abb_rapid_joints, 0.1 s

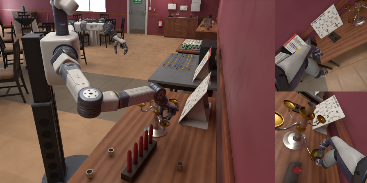R joints 47 66 -53 93 81 -52 -13, 574 -358 179, 0 -1 -100, 84 54 -1, 34, tips 14 22 124, 24 71 125, 6 71 125, -10 41 61, -22 40 55. L joints 39 104 -32 120 106 -54 -4, 429 400 373, 0 0 -100, -91 42 0, 55, tips 15 -12 125, 24 -82 125, 6 -82 126, -10 -40 66, -21 -39 59. Torso joints 720. Base. Camera 223 -1291 769, 19 90 -40, 98 -20 2
T_ROB_R: MoveAbsJ [47.2,65.7,-53.3,93.1,81.0,-51.7,-12.9], vmax, fine, tool0;
T_ROB_R: g_MoveTo 34.5;
T_ROB_R: Set_thumb [14.4,21.8,124.4];
T_ROB_R: Set_index [23.6,71.3,125.2];
T_ROB_R: Set_middle [6.5,71.3,125.2];
T_ROB_R: Set_ring [-9.9,41.2,61.2];
T_ROB_R: Set_little [-21.9,40.0,55.1];
T_ROB_L: MoveAbsJ [39.1,104.3,-32.4,119.9,105.9,-54.1,-4.4], vmax, fine, tool0;
T_ROB_L: g_MoveTo 55.3;
T_ROB_L: Set_thumb [14.7,-12.1,124.7];
T_ROB_L: Set_index [24.1,-82.2,125.4];
T_ROB_L: Set_middle [6.4,-82.4,125.6];
T_ROB_L: Set_ring [-10.2,-40.4,66.0];
T_ROB_L: Set_little [-21.2,-39.4,59.2];
Set_torso [719.7];
Set_base [0.0,0.0,0.0];

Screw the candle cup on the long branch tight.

T_ROB_R: MoveAbsJ [49.2,61.5,-51.2,82.8,97.5,-61.6,-46.8], vmax, fine, tool0;
T_ROB_R: g_MoveTo 34.6;
T_ROB_R: Set_thumb [14.6,21.1,124.4];
T_ROB_R: Set_index [23.6,71.4,125.2];
T_ROB_R: Set_middle [6.5,71.7,125.3];
T_ROB_R: Set_ring [-9.9,41.2,63.2];
T_ROB_R: Set_little [-21.5,39.9,56.7];
T_ROB_L: MoveAbsJ [39.1,104.3,-32.3,119.8,105.9,-54.1,-4.4], vmax, fine, tool0;
T_ROB_L: Set_thumb [14.6,-12.1,124.8];
T_ROB_L: Set_ring [-10.3,-40.3,66.0];
T_ROB_L: Set_little [-21.6,-39.4,58.5];
